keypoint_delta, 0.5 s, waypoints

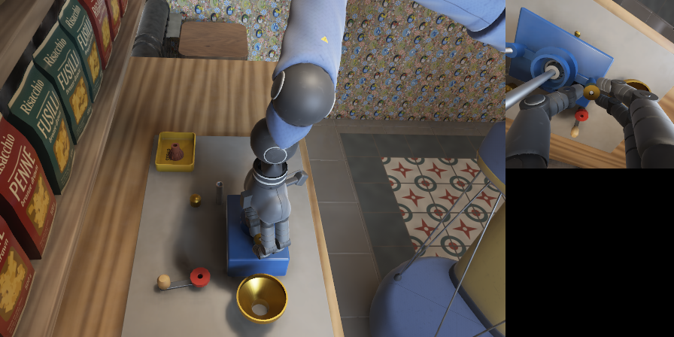R 64 710 492, 0 100 -1, 45 -1 -89, 18, tips 0 -21 176, 15 20 178, -15 20 177. Camera 843, 5 72 69, 100 -7 0

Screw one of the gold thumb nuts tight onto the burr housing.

R499500498473500475526501527t500497500i500504499m500503500
